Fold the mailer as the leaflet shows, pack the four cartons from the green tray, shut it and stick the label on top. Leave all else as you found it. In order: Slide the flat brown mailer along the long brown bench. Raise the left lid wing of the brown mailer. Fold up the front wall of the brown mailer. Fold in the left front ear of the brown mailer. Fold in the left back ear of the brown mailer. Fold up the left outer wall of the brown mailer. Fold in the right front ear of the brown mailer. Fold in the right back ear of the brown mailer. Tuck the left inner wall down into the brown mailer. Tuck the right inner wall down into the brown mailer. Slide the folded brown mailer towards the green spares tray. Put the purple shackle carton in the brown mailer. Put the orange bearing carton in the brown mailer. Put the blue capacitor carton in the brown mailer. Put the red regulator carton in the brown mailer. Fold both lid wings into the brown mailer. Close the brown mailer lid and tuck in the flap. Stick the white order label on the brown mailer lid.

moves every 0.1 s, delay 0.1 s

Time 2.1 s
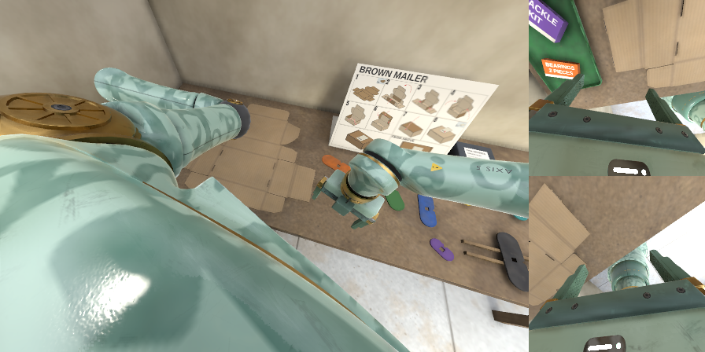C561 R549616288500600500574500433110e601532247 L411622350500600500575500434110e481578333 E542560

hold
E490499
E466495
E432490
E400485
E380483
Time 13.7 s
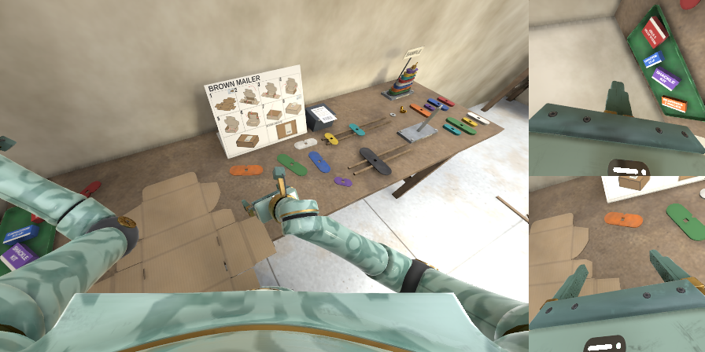C555 R499622318465569563587500548110e582608257 L320585304415553501546574452000e419598274 E500554

L502445558494523543500e482510470
R501500500500500500500 L516451560497525539500e481506473
L528456561498527535500e481503476
L538462560498529532500e482500480
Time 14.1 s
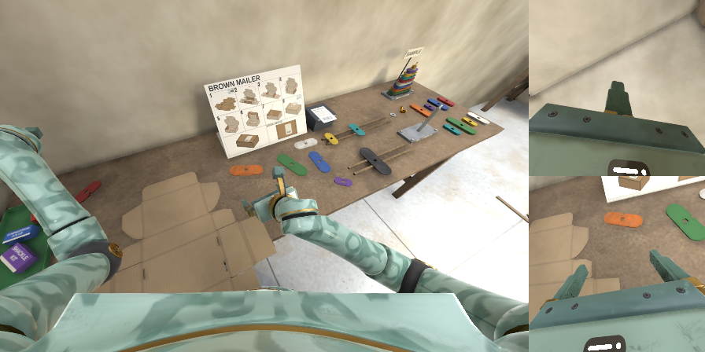C555 R499622318465570563587500549110e581608257 L320563327403498526482577438000e411602263 E500554

L547471557497530528500
L555479554496531526500
L561487550495531525500
L566494545493531523500
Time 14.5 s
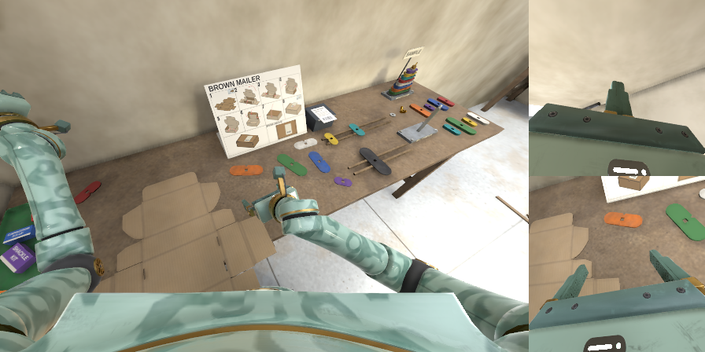C555 R499622318465569563587500548110e582608257 L338551351430464562431555454000e405601257 E500554

L569501540491531522500
L571509534490530522500
L573515527490530522500
L575519520490530522500
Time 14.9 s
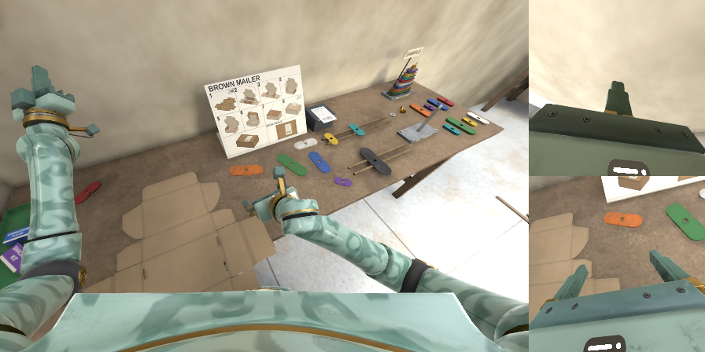C555 R499622318465569563587500548110e582608257 L362550366469457585406528480000e399599255 E500554

L576523512491530523500
L575526503492530524500
L574529495494531525500
L572533487495531526500
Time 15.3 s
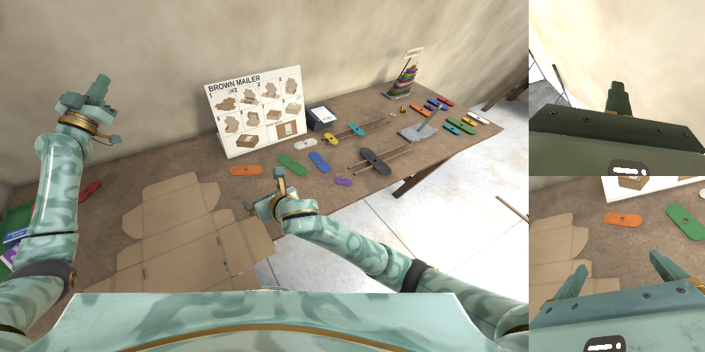C555 R499622318465569563587500548110e582608257 L393559374519468593402496519000e396596255 E500554

L567537478495532527500
L562541470496533528500
L554546464497534529500
L546551458497534530500
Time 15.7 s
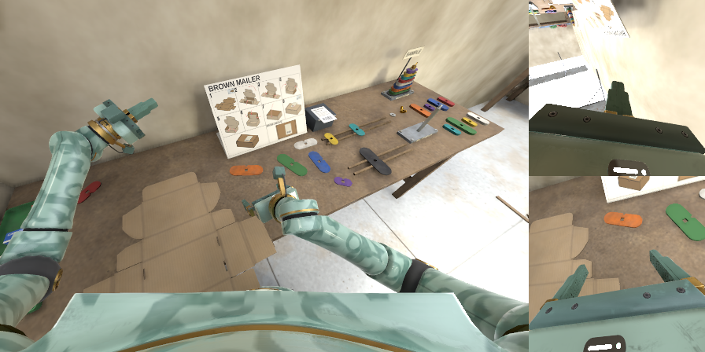C555 R499622318465569563587500548110e582608257 L425576366569495572432462563000e391592256 E500554

L534557455496534533500
L520563454496534537500
L508551464496527531500
L501526481497514516500
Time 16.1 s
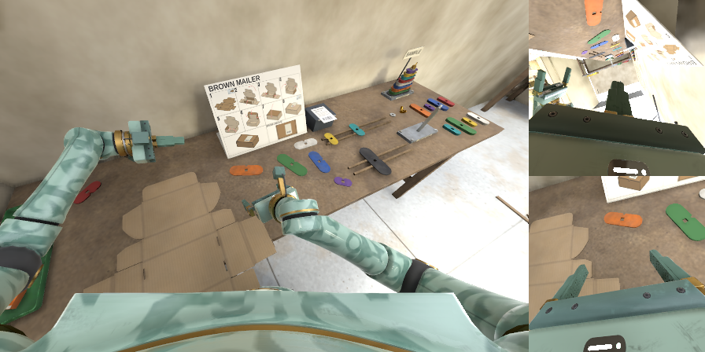C555 R499622318465569563587500548110e582608257 L439600349587536532490447584000e386586259 E500554

L500506494
hold
hold
hold
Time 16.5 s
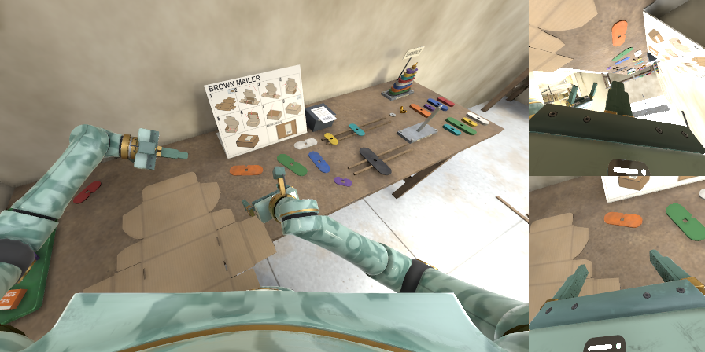C555 R499622318465569563587500548110e582608257 L439607344585549521508449586000e385583261 E500554

hold
L502499500
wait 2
L500499499
hold
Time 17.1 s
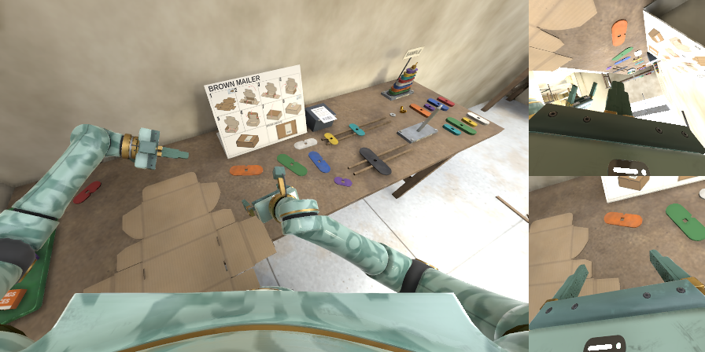C555 R499622318465569563587500548110e582608257 L440606344585549521508449586000e385583261 E500554

B499500501
B495502508
B486506522
B474510539
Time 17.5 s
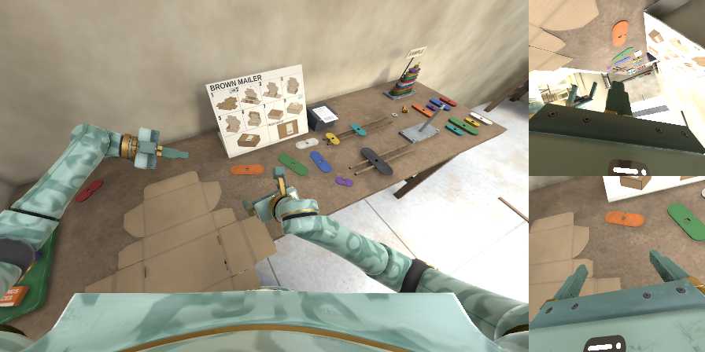C555 R499623317465570563587500548110e582608256 L440606344585549521508450586000e385583261 E500554

L498498497501500500500 B464513554
B457515565
R500499498 B453516571
B452516573
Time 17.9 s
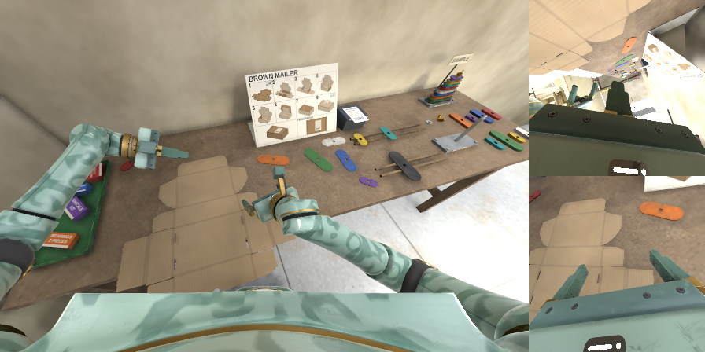C555 R499622318465569563587500549110e584608257 L440606344585549521508449586000e387583266 E500554

B454516570
B458515565
B464513555
L501500500 B473510541
